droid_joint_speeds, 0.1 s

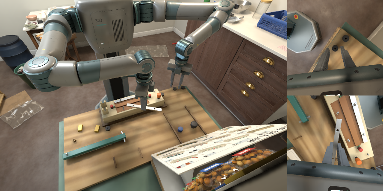R joints 89 12 -90 98 -92 90 29, 561 37 120, 2 0 -100, -84 55 -1, 15. L joints 99 62 -116 134 81 -75 26, 430 304 59, 0 0 -100, 73 68 0, 40. Torso joints 675. Base. Camera 982 -131 688, -63 25 -73, 36 93 0

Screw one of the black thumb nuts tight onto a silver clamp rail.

[0.00, 0.24, 0.00, 0.56, -0.02, 0.00, -1.00, 1.00, 0.00, 0.00, 0.00, 0.00, 0.00, 0.00, 0.00, 0.69, 0.000, 0.000, 0.000, 0.00]
